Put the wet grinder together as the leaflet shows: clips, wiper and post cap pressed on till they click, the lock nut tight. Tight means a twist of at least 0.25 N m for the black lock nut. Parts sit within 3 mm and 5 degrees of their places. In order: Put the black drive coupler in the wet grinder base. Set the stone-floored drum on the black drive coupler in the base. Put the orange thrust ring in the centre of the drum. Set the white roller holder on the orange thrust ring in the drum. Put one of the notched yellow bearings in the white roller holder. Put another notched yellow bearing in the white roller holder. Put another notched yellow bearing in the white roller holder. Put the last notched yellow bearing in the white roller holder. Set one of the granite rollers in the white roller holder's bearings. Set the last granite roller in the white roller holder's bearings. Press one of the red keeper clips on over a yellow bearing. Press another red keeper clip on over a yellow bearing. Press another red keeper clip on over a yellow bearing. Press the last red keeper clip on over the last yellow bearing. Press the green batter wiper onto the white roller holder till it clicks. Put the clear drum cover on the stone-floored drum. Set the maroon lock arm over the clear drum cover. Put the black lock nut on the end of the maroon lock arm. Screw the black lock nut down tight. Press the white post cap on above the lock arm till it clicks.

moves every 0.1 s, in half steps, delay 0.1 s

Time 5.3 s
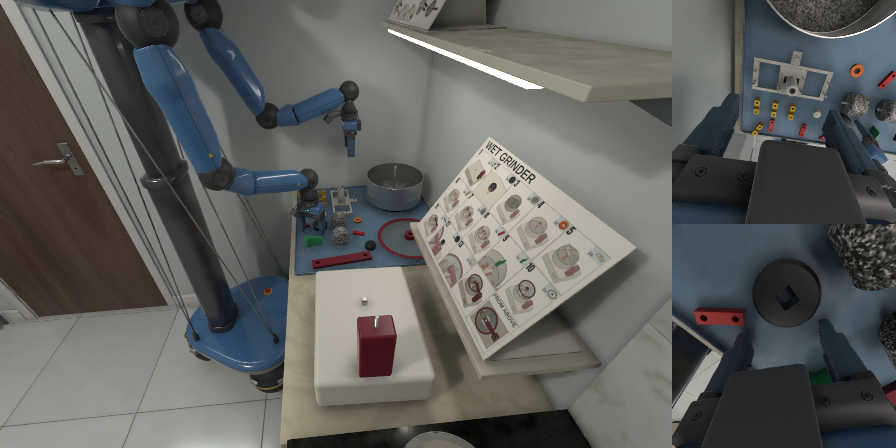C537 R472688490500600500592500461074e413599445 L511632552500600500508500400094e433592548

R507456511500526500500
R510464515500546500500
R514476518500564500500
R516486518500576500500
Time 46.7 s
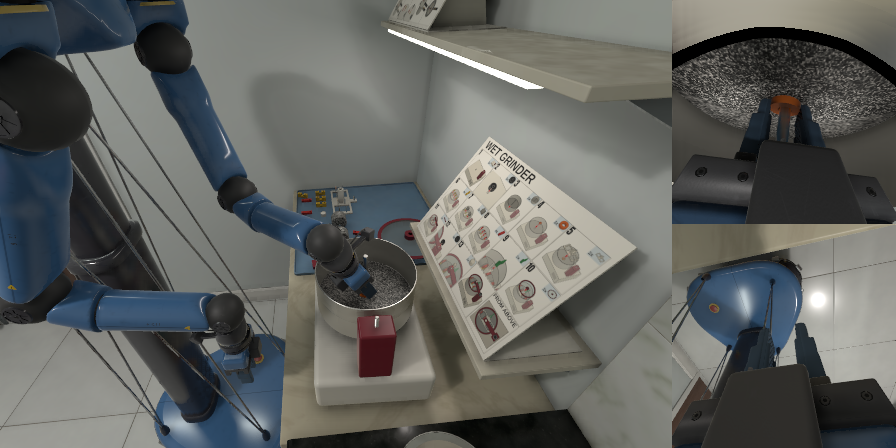C537 R442684346500600500508500400026e366602340 L516651381540588525447500585029e435603421

L500504500500500502515
L500502500
hold
hold
L500500500
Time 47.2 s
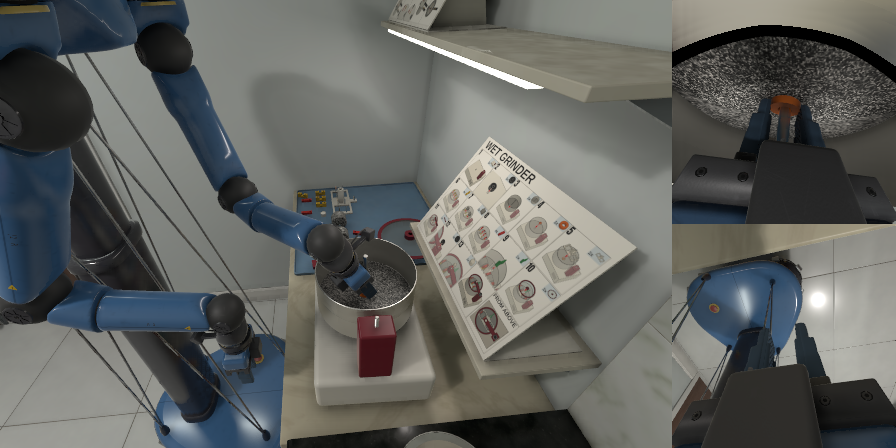C537 R442684345500600500508500400026e366602340 L516651381540588525446500584029e435603421

hold
hold
hold
hold
L500474500
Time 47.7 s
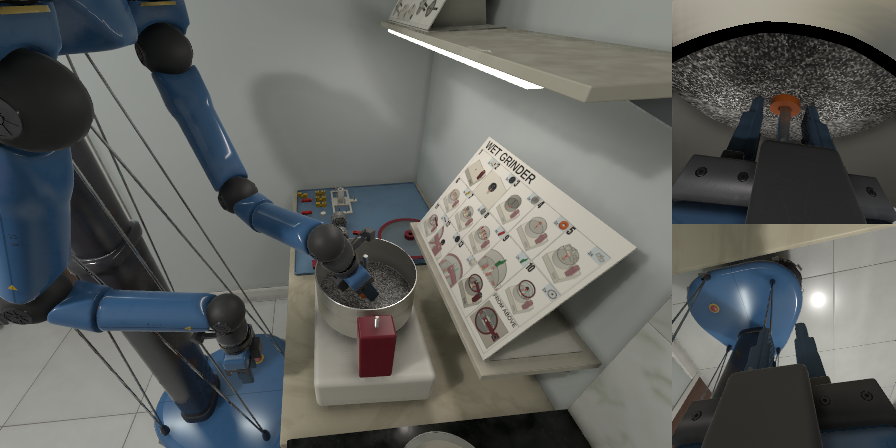C537 R442684345500600500508500400026e366602340 L516651381539588525447500585044e435603421

L502446502
L504420504
L507402511
L513398526500496502500
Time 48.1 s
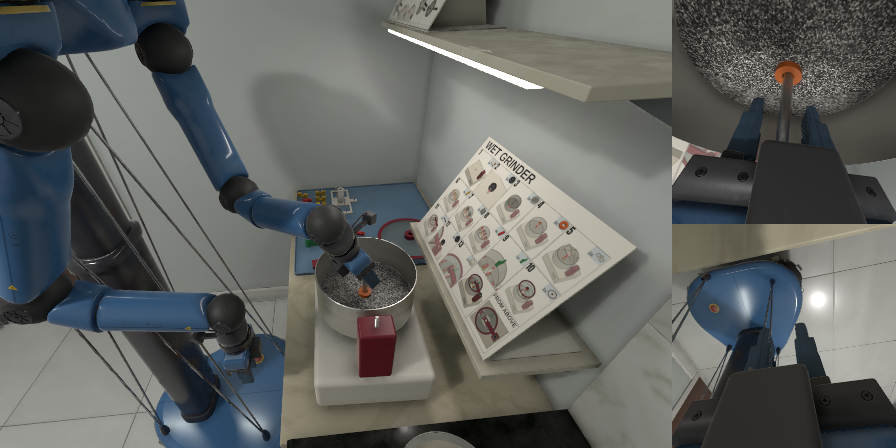C537 R442684345500600500508500400026e366602340 L516640381539588525447500585044e436602420

L523408543500494502500
L535440563500492502500
L543474582498488504500
L543500598497484506500
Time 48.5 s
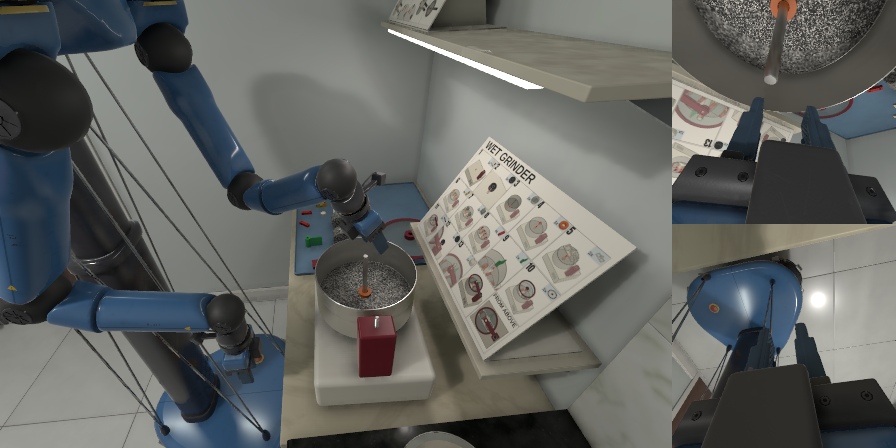C537 R442684345500600500508500400026e366602340 L521622390537589526443500582044e441600421

L541518610497482506500
L537528615495478505500
L531530614495476505500
L525532614493474505500
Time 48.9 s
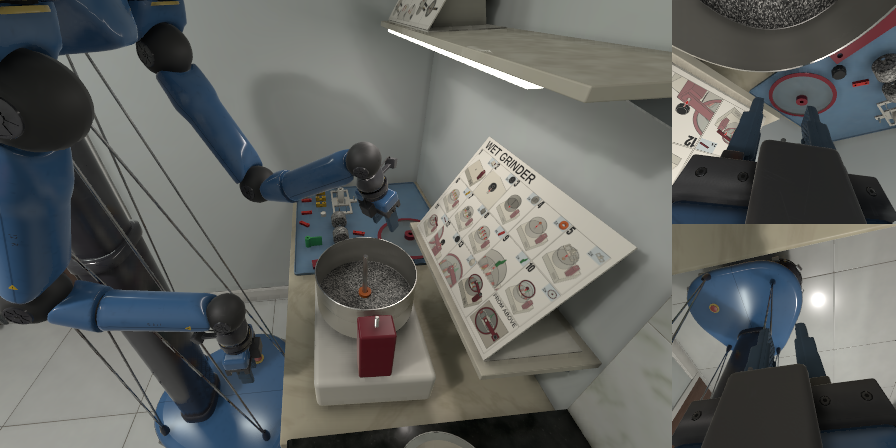C537 R442684345500600500508500400026e366602340 L532625417528592528431500572044e446600430

L519534615493472505500
L512534616491470507500
L506534616489468507500
L502532615489464507500
